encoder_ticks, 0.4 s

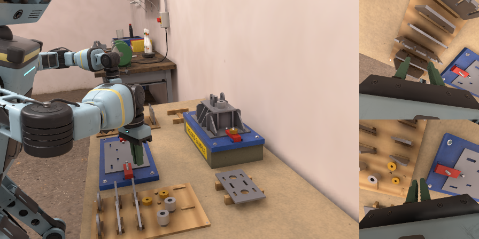R joints 99 52 -86 111 -100 87 29, 460 -248 100, 1 0 -100, -49 87 0, 8. L joints 95 73 -76 114 84 -89 56, 427 382 128, 0 -1 -100, 26 -96 1, 46. Torso joints 446. Base. Camera 411 -1134 536, 20 92 -33, 97 -24 -7
3177,2639,1073,3308,916,3039,2381,8,3124,2873,1178,3342,3009,1033,2684,46,446,0,0,2048

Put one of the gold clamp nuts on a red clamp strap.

3178,2670,1071,3301,921,3031,2034,16,3124,2873,1178,3343,3009,1033,2685,46,446,0,0,2048
